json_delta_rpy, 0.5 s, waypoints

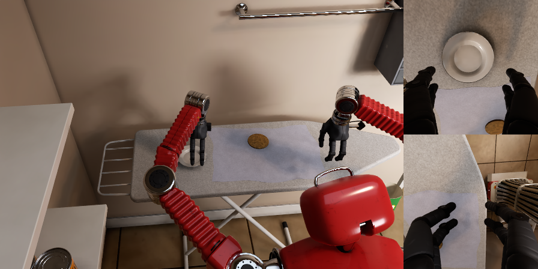R 521 -149 1002, 0 1 -100, -100 4 0, 54, tips 18 -35 147, 18 35 147, -18 35 147, -18 -35 147. L 644 322 937, 3 -1 -100, 99 -16 3, 126, tips 18 74 146, 18 -74 147, -18 -74 147, -18 74 147. Camera -333 380 1944, 72 -5 -69, -8 -100 -1

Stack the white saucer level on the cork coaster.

{"right": {"position": {"x": 0.1, "y": -0.2, "z": -0.2}, "rotation": {"roll": 0.0, "pitch": 0.0, "yaw": -0.1}, "thumb": {"thumb_x": 0.0, "thumb_y": -0.5, "thumb_z": 0.1}, "index": {"index_x": 0.0, "index_y": 0.4, "index_z": 0.1}, "middle": {"middle_x": 0.0, "middle_y": 0.4, "middle_z": 0.1}, "ring": {"ring_x": 0.0, "ring_y": -0.3, "ring_z": 0.0}}, "left": {"position": {"x": -0.5, "y": 31.2, "z": -10.6}, "rotation": {"roll": 0.2, "pitch": 1.7, "yaw": -0.6}, "thumb": {"thumb_x": 0.0, "thumb_y": -0.5, "thumb_z": 0.5}, "index": {"index_x": 0.0, "index_y": 0.6, "index_z": 0.2}, "middle": {"middle_x": 0.0, "middle_y": 0.6, "middle_z": 0.1}, "ring": {"ring_x": 0.0, "ring_y": -0.6, "ring_z": 0.1}}}
